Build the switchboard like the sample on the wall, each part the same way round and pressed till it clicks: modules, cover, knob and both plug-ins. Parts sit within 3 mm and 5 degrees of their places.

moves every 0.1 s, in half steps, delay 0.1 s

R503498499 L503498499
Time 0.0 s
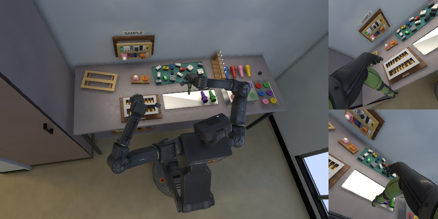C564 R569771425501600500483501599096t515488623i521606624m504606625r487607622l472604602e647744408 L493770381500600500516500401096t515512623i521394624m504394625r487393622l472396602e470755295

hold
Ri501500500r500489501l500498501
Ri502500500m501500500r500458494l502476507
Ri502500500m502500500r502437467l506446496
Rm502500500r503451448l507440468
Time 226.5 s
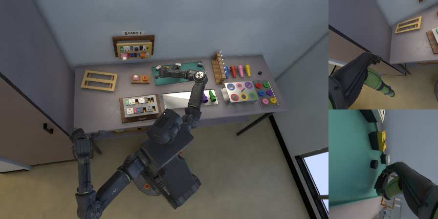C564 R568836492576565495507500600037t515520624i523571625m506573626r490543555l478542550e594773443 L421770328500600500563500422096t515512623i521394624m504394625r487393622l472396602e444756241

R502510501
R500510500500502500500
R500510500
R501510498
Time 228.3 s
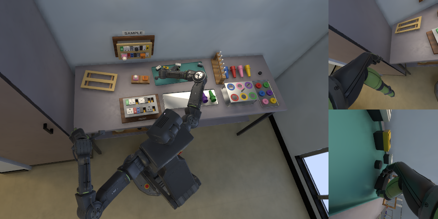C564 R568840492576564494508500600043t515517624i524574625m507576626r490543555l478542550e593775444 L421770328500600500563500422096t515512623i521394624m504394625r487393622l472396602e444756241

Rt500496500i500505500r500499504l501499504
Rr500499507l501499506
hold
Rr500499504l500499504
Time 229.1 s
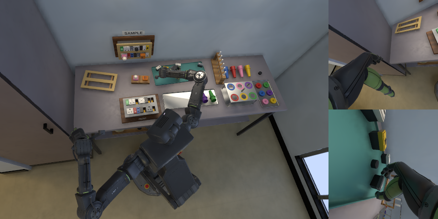C564 R568835492576565494508500600057t515510624i524583625m507583626r490540566l478539559e595773443 L421770328500600500563500422096t515512623i521394624m504394625r487393622l472396602e444756241

R512450499504502549500
R514464498505502552500
R514476498506502550500
R512480499506502550500
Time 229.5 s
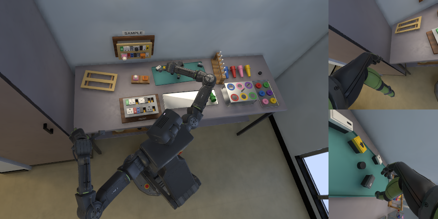C564 R569825492551586495509500600057t515511624i524583625m507583626r490540566l478539559e610773437 L421770328500600500563500422096t515512623i521394624m504394625r487393622l472396602e444756241

R510488498505502552500
R512496499506502550500
R509510500506502541500
R506526501504502531500
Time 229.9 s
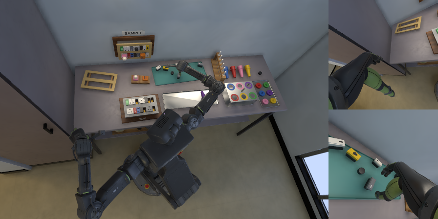C564 R570823492515599498511500599057t515511624i524583625m507583626r490540566l478539559e625781428 L421770328500600500563500422096t515512623i521394624m504394625r487393622l472396602e444756241

R503524499502500517500
hold
R498500499500500500500
hold
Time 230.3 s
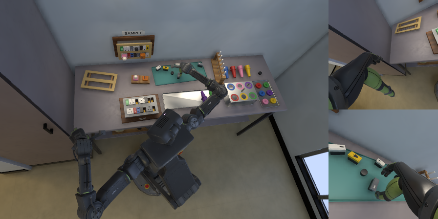C564 R570827492500600500511500599057t515511624i524583625m507583626r490540566l478539559e630786423 L421770328500600500563500422096t515512623i521394624m504394625r487393622l472396602e444756241

R499500502
hold
hold
hold
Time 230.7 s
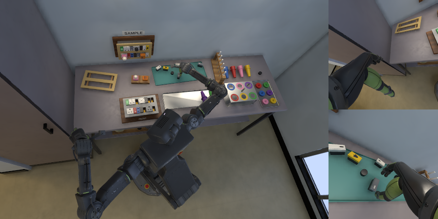C564 R570827492500600500512500599057t515511624i524583625m507583626r490540566l478539559e630786424 L421770328500600500563500422096t515512623i521394624m504394625r487393622l472396602e444756241

hold
hold
R497500501
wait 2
R495514497497498501500t500501500i500499500m500499500
R493528496
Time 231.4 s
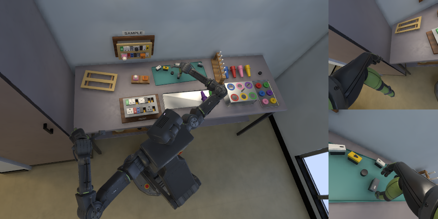C564 R570828492500600500512500599057t515511624i524583625m507583626r490540566l478539559e630786424 L421770328500600500563500422096t515512623i521394624m504394625r487393622l472396602e444756241

R495532497
R496528498
R498522499
R500514500
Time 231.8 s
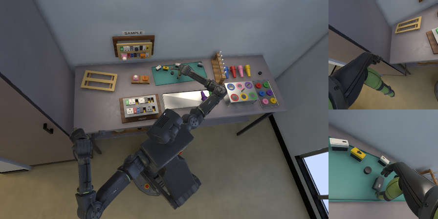C564 R569835491500600499511501599056t515511624i524582625m507582626r490540566l478539559e630786424 L421770328500600500563500422096t515512623i521394624m504394625r487393622l472396602e444756241

hold
hold
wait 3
R499498502t500512500i500488500m500488500
hold
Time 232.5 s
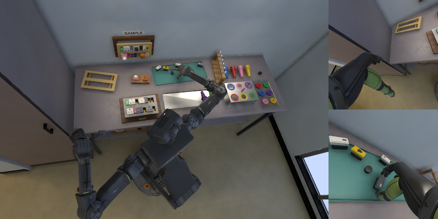C564 R569836491500600499511501599056t515511624i524582625m507582626r490540566l478539559e630786424 L421770328500600500563500422096t515512623i521394624m504394625r487393622l472396602e444756241

R500498500t500511500i500488500m500487500
R500498500t500508498i500497499m499496498
Rt502527493i499489497m499489495r500500498l501500498
Rt504544483i498481494m499482491r500500497
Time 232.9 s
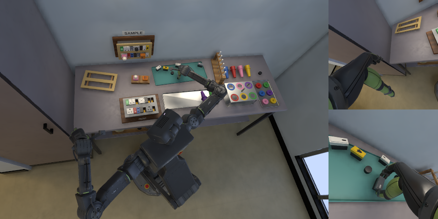C564 R569836492500600499511501599042t515516625i524573626m507573627r490540566l478539559e630786424 L421770328500600500563500422096t515512623i521394624m504394625r487393622l472396602e444756241

Rt505547481i497477493m499478491r500500497l501501497
R498494499t505547480i497475492m499476490r500500497
R498472499r500500497l501501498
R496446498r500500497l500500498
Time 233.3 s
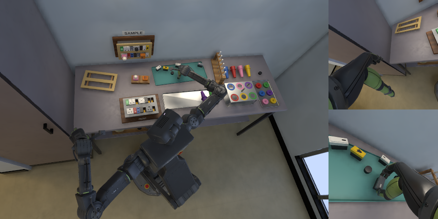C564 R569835492500600499511501599039t515519624i524574625m506574625r490540562l479540556e630786424 L421770328500600500563500422096t515512623i521394624m504394625r487393622l472396602e444756241

R488418492500498500500r500500497l500500498
R478402482
R450424458500494500500r500501497l500501498e479468514
R422456437500492500500
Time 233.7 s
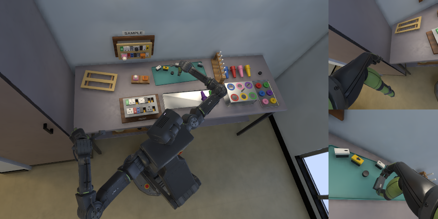C564 R567820490500600499510501599039t515519624i524574625m506574625r490540559l479540554e628784425 L421770328500600500563500422096t515512623i521394624m504394625r487393622l472396602e444756241

R408480425501490498500
R405492423498490499500r500501499l500501498
R405496423498490499500
R405496422500490500500e440450530
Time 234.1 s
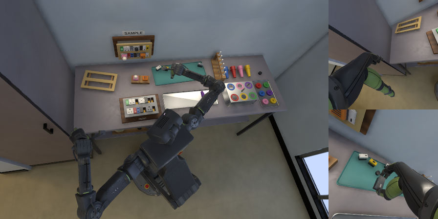C564 R549814475500600500503500600039t515519624i524574625m506574625r490541557l478541552e621776430 L421770328500600500563500422096t515512623i521394624m504394625r487393622l472396602e444756241

R405496422499490502500m499476491r499501499e432446528
R405494422499490502500e421446527
R405496422499490502500e411450524
R405498422500490500500e402450519
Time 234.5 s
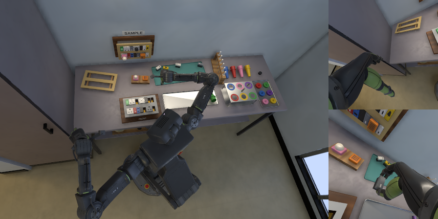C564 R529813458500600500496500600039t515519624i524574625m505574625r490543556l478542551e606765436 L421770328500600500563500422096t515512623i521394624m504394625r487393622l472396602e444756241

R405496422500490500500e396454514
R405494422499490502500e391460506
R407496423497490501500e388466498
R409496423497488501500e388470489
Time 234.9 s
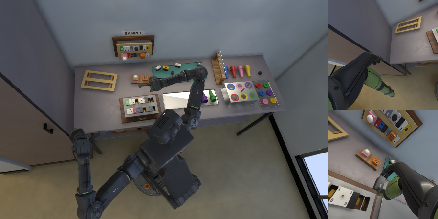C564 R508812441501600500489500599039t515519624i524574625m505574625r490543556l478542550e583755439 L421770328500600500563500422096t515512623i521394624m504394625r487393622l472396602e444756241

R411502424499490502500e391476484
R420512429499490502500e396488480
R447528454
R475538478
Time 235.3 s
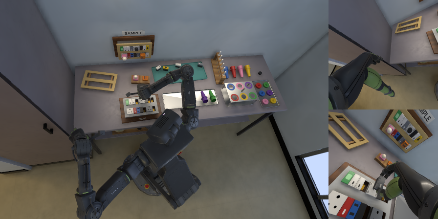C564 R489813425501600500482500598039t515519624i524574625m505574625r490543556l478542550e559750436 L421770327500600500563500422096t515512623i521394624m504394625r487393622l472396602e444756241

R494528495
hold
R504500502502498501500
hold
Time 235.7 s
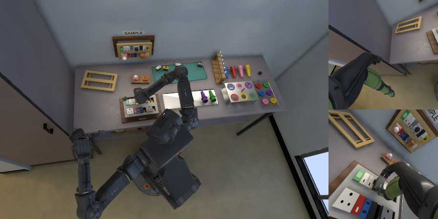C564 R486819422500600500481501598039t515519624i524574625m505574625r490543556l478542550e554752436 L421770328500600500563500422096t515512623i521394624m504394625r487393622l472396602e444756241

hold
hold
R502498501
hold
hold
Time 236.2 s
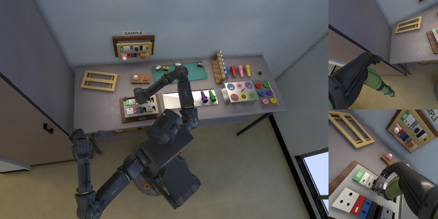C564 R486819422500600500480500598039t515519624i524574625m505574625r490543556l478542550e554752436 L421770328501600500563500422096t515512623i521394624m504394625r487393622l472396602e444756241

hold
R504498502
hold
R504498500
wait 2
R502498501
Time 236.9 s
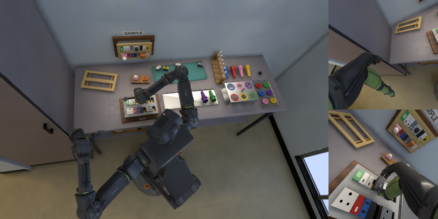C564 R486819422500600500480500598039t515519624i524574625m505574625r490543556l478542550e554752436 L421770328501600500563500422096t515512623i521394624m504394625r487393622l472396602e444756241

R501500503499500502500
R498502504495502504500
hold
R502500501
R502504501
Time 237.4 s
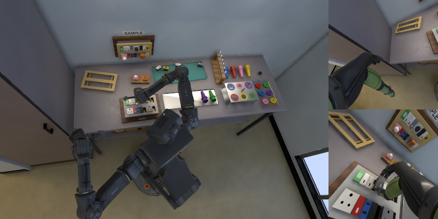C564 R485819422499600498481501598039t515519624i524574625m505574625r490543556l478542550e555753437 L421770328501600500563500422096t515512623i521394624m504394625r487393622l472396602e444756241

R502512501
R502516501
R502518501
R503518499
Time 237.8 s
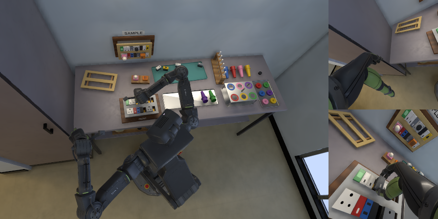C564 R485822422499600498481501598039t515519624i524574625m505574625r490543556l478542550e554754437 L421770327501600500563500422096t515512623i521394624m504394625r487393622l472396602e444756241

R503516499
R502516501
R502518501
R502518501
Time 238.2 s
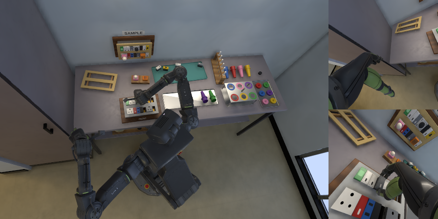C564 R485826422499600498481501598039t515519624i524574625m505574625r490543556l478542550e553756438 L421770327501600500563500422096t515512623i521394624m504394625r487393622l472396602e444756241

R502520501
R502524501e493506501
R502524501e493508501
R502528501e492512503
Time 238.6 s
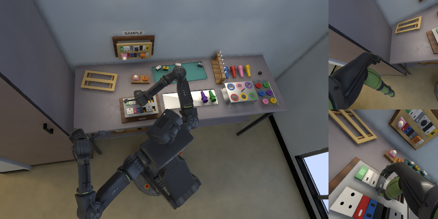C564 R485828422498600499481501598039t514519624i524573625m505574625r490543556l478542550e552757438 L421770327500600500563500422096t515512623i521394624m504394625r487393622l472396602e444756241

R502534501e491516504
R504536502e493516505
R502530501e492512503
hold
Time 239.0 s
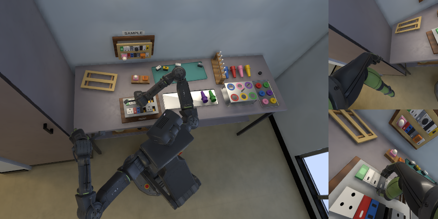C564 R485831422498600499481500598039t514519624i523573625m505573625r490543556l478542550e552759438 L421770327500600500563500422096t515512623i521394624m504394625r487393622l472396602e444756241

hold
hold
R502510501t503525494i499487498m500487497
R502500501t500501500i500500501m500499500
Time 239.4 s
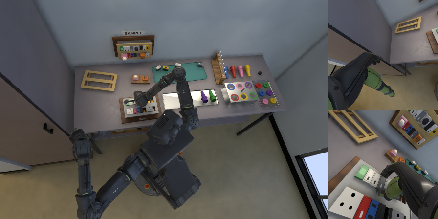C564 R485831422497600499481501598039t514519624i523573625m505573625r490543556l478542550e551758438 L421770327500600500563500422096t515512623i521394624m504394625r487393622l472396602e444756241

R501498503t500498500i500502500m500502500
R502494501t500497500i500504500m500504500
R502472501t501491500i500510500m500510500r500499502l500499501
R505448507501502503500t501492500i500508500m500508500r501497503l501498505
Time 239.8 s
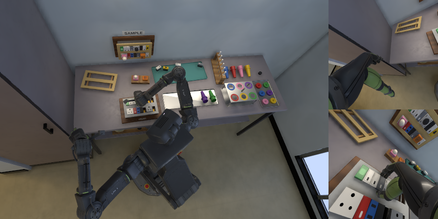C564 R485830422499600498481501598047t514515624i524576626m505577625r490543556l478542551e552758438 L421770328501600500563499422096t515512623i521394624m504394625r487393622l472396602e444756241

R522446541501514503500t501497500i500503500m501503500r500498506l500499504
R538458578498526504500t501502500r500499504l501498504e561488509
R550476603499534506500r500500503l501499504e570498512
R556492613500540504500r500500502l501499504
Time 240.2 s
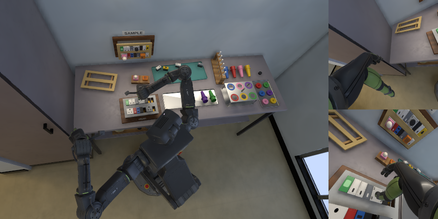C564 R490820433496600498494501600057t515510624i524582626m506582625r490540561l478539556e560755439 L421770327501600500563500422096t515512623i521394624m504394625r487393622l472396602e444756241

R556500613502540505500r500500502
R554500614502540505500r500500502
R556500614502540505500r500500502l500500501e542516506
R556500613503540504500r500500502e534512504
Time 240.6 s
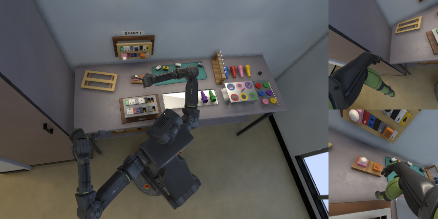C564 R502820458492600500524502597056t515511624i524582626m506582625r490540564l479539559e573758442 L421770328501600500563500422096t515512623i521394624m504394625r487393622l472396602e444756241

R557498611504540505500e525514504
R555500612504540505500e518516505
R555500612504540505500e509516505
R555500612504540505500e497516505
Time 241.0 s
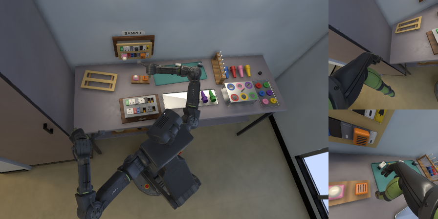C564 R513820482489599505551501586056t515511624i524582626m506582625r490540566l479539560e579762442 L421770328500600500563500422096t515512623i521394624m504394625r487393622l472396602e444756241

R552506608504538505500e487518507
R548514599505536503500e481520506
R535530568505526503500
R515542532504512502500
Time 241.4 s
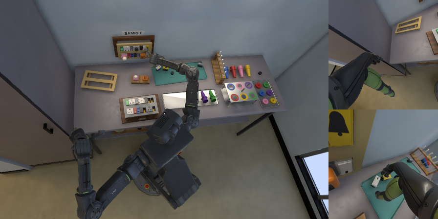C564 R524822505489599511573501568056t515511624i524582626m506582625r490540566l479539560e577766444 L421770328500600500563500422096t515512623i521394624m504394625r487393622l472396602e444756241

R503528511
hold
hold
hold
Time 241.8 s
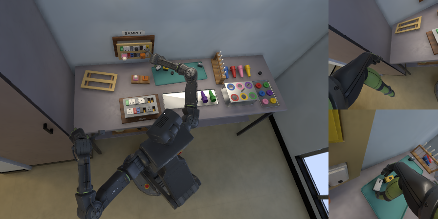C564 R525828508489599512575500566056t515511624i524582626m506582625r490540566l479539560e576769445 L421770328500600500563500422096t515512623i521394624m504394625r487393622l472396602e444756241

hold
hold
R504516500501502498500
R506530501
R504534500
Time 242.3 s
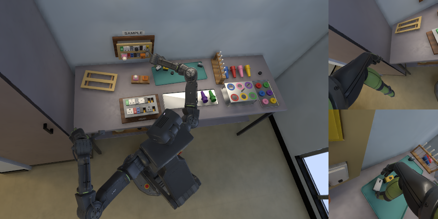C564 R525829508489599512575500566056t515511624i524582626m506582625r490540566l479539560e576769445 L421770328500600500563500422096t515512623i521394624m504394625r487393622l472396602e444756241

R502528501
R501522498
R501512498
R501504498
